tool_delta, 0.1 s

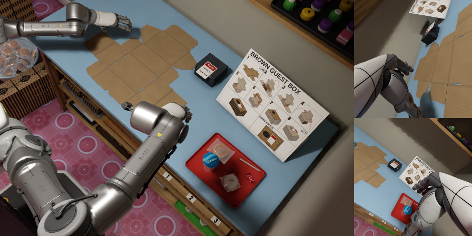R 52 992 547, 0 100 0, 68 0 74, 104, tips 9 -10 133, 25 112 135, 7 113 135, -11 113 131. L -181 1278 1220, 27 88 39, -96 29 1, 104, tips 9 10 133, 25 -112 135, 6 -113 135, -11 -113 131. Base. Camera 2213, 7 86 50, 100 -8 0

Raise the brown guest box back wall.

R500500500500500500500t500500500i500500500 L510537502479522475500t500500500i500500500m500500500 B500500500
